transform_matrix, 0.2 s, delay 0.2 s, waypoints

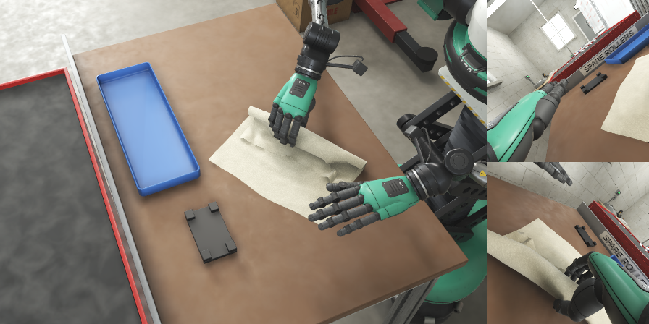R 541 -43 30, 9 8 -99, 77 62 12, 38, tips 18 18 125, 21 71 126, 4 70 125, -12 68 122, -27 65 109. L 557 223 73, 47 -4 -88, -88 7 -47, 29, tips 56 -104 74, 27 -143 97, 4 -154 102, -18 -145 97, -40 -123 85. Base. Camera 943 646 948, -23 -57 -79, -93 37 0
right matrix: -0.629 0.772 0.094 0.541 0.777 0.625 0.075 -0.043 -0.001 0.120 -0.993 0.030; gripper: 0.038; thumb: 0.018 0.018 0.125; index: 0.021 0.071 0.126; middle: 0.004 0.070 0.125; ring: -0.012 0.068 0.122; little: -0.027 0.065 0.109
left matrix: -0.081 -0.879 0.470 0.557 -0.997 0.071 -0.039 0.223 0.001 -0.472 -0.882 0.073; gripper: 0.029; thumb: 0.056 -0.104 0.074; index: 0.027 -0.143 0.097; middle: 0.004 -0.154 0.102; ring: -0.018 -0.145 0.097; little: -0.040 -0.123 0.085
base: 0.000 0.000 0.000

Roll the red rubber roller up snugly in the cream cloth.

right matrix: -0.408 0.906 0.111 0.524 0.913 0.405 0.048 -0.030 -0.002 0.121 -0.993 0.031; gripper: 0.023; thumb: 0.018 0.046 0.118; index: 0.020 0.054 0.122; middle: 0.004 0.062 0.123; ring: -0.013 0.065 0.121
left matrix: -0.089 -0.878 0.471 0.557 -0.996 0.079 -0.042 0.223 0.000 -0.473 -0.881 0.073; gripper: 0.030; thumb: 0.055 -0.104 0.075; ring: -0.018 -0.144 0.098; little: -0.040 -0.122 0.086
